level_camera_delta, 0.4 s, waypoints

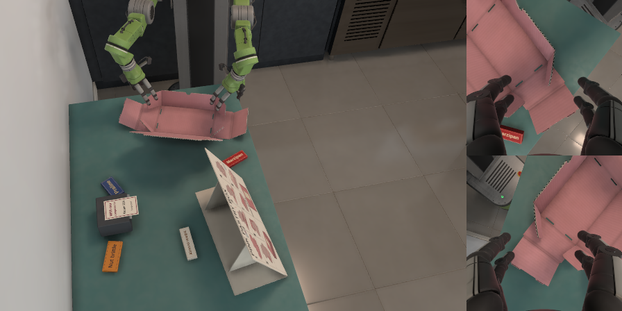R -312 1311 1295, 28 96 3, 58 -14 -80, 108, tips 18 -62 147, 18 62 147, -18 61 147, -18 -61 147. L 25 1312 1271, -27 96 8, 70 14 70, 107, tips 18 62 147, 18 -61 147, -18 -61 147, -18 61 147. Base. Camera 1428, 3 80 60, 100 -4 0

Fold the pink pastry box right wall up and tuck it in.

R467503470520569485501t500500500i500501500m500500500r500500500 L527501465521431511501t500500500i500500500m500500500r500500500 B500500500
